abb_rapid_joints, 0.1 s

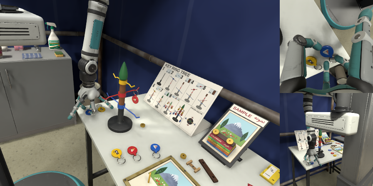R joints -6 70 123 0 -13 -77, 355 33 776, 0 0 -100, 12 99 0, 49, tips 0 -33 134, 108 -35 133, 19 26 134, -19 26 133, -113 -37 129. Torso joints 879. Base. Camera 35 -673 1291, 62 64 -45, 76 -64 11
MoveAbsJ [-6.3,69.9,122.6,0.1,-12.5,-76.9], vmax, fine, tool0;
g_MoveTo 49.3;
Set_thumb [0.0,-32.8,133.7];
Set_index [108.3,-35.2,133.3];
Set_middle [19.0,26.4,134.0];
Set_ring [-19.1,26.5,133.3];
Set_little [-112.7,-36.5,128.9];
Set_torso [879.2];
Set_base [0.0,0.0,0.0];

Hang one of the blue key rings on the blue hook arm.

MoveAbsJ [-6.3,72.4,120.7,0.1,-13.2,-76.8], vmax, fine, tool0;
Set_thumb [0.0,-31.9,133.6];
Set_index [112.2,-36.4,129.4];
Set_middle [19.0,26.3,134.1];
Set_ring [-19.4,25.8,133.1];
Set_little [-112.4,-36.1,128.7];
